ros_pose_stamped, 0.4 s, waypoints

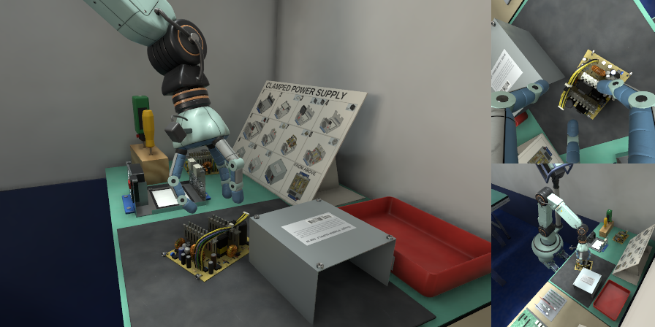R 407 -54 109, 15 -33 -93, -37 85 -36, 76, tips 0 -46 147, 40 23 146, -40 23 147. Base. Camera 247 -522 330, 39 87 -31, 91 -41 1
pose: {position: {x: 0.4066, y: -0.0537, z: 0.1085}, orientation: {x: -0.201, y: 0.962, z: -0.181, w: 0.040}}
gripper: {position: 0.0758}
thumb: {thumb_x: 0.0000, thumb_y: -0.0464, thumb_z: 0.1470}
index: {index_x: 0.0396, index_y: 0.0226, index_z: 0.1464}
middle: {middle_x: -0.0396, middle_y: 0.0226, middle_z: 0.1466}
base: {forward: 0.0000, left: 0.0000, turn_left: 0.000}

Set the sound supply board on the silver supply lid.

pose: {position: {x: 0.4065, y: -0.0562, z: 0.0533}, orientation: {x: -0.210, y: 0.959, z: -0.186, w: 0.037}}
gripper: {position: 0.0767}
index: {index_x: 0.0400, index_y: 0.0231, index_z: 0.1464}
middle: {middle_x: -0.0399, middle_y: 0.0224, middle_z: 0.1465}
base: {forward: 0.0000, left: 0.0001, turn_left: 0.000}
